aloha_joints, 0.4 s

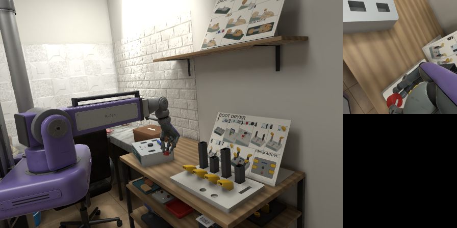R joints -31 88 22 -7 -80 -6, 488 242 152, -33 -40 -86, 74 46 -50, 20, tips 15 29 121, 24 63 123, 6 64 123, -8 28 65, -17 31 57. Torso joints 698. Camera 237 -778 529, 27 94 -19, 95 -29 -9
[-0.539, 1.538, 0.022, -0.129, -1.404, -0.096, 0.21, 0.015, 0.029, 0.121, 0.024, 0.063, 0.123, 0.006, 0.064, 0.123, -0.008, 0.028, 0.065, -0.017, 0.031, 0.057, 0.698]

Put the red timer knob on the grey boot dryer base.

[-0.580, 1.536, 0.028, 0.000, -1.384, -0.368, 0.05, 0.016, 0.044, 0.117, 0.023, 0.055, 0.121, 0.006, 0.056, 0.120, -0.008, 0.028, 0.064, -0.016, 0.030, 0.059, 0.698]
